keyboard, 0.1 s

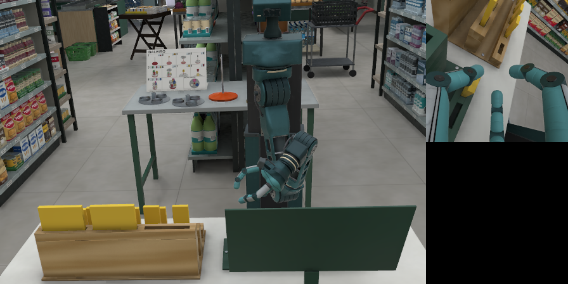R 57 670 1231, -82 56 8, 6 -7 100, 42, tips 0 -30 153, 25 14 152, -25 14 152. Base. Camera 1696, -2 37 93, 100 5 0

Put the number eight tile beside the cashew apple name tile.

> a9 r8 i1
